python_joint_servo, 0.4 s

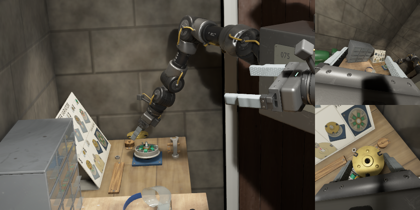R joints 33 98 -107 83 10 -12 -47, 221 -844 99, 39 -46 -80, -76 -65 0, 90. L joints 56 59 -15 124 -49 14 -70, 505 215 596, 44 -89 -7, -87 -45 22, 110. Torso joints 904. Base. Camera 1101 949 865, -46 -83 -31, -87 50 -6
right.servo_j([0.572, 1.708, -1.863, 1.445, 0.172, -0.216, -0.814])
right.gripper.move(0.090)
left.servo_j([0.985, 1.023, -0.270, 2.163, -0.856, 0.238, -1.223])
left.gripper.move(0.110)
torso.move(0.904)
base.move(0.000, 0.000, 0.000)

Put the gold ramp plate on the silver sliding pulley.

right.servo_j([0.563, 1.735, -1.988, 1.548, 0.428, -0.131, -1.112])
right.gripper.move(0.081)
left.servo_j([0.984, 1.024, -0.269, 2.163, -0.855, 0.238, -1.223])
